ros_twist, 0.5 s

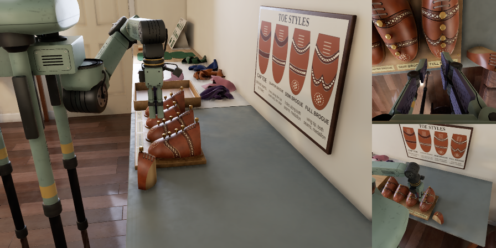R 447 -43 961, 1 1 -100, -12 -99 -1, 26. Base. Camera 405 -995 1312, 13 91 -39, 99 -15 -1

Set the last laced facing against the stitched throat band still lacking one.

twist: {linear: {x: -0.088, y: -0.242, z: 0.007}, angular: {x: 0.00, y: 0.00, z: -0.19}}
gripper: {position: 0.026}
cmd_vel: {linear: {x: 0.000, y: 0.000}, angular: {z: 0.000}}
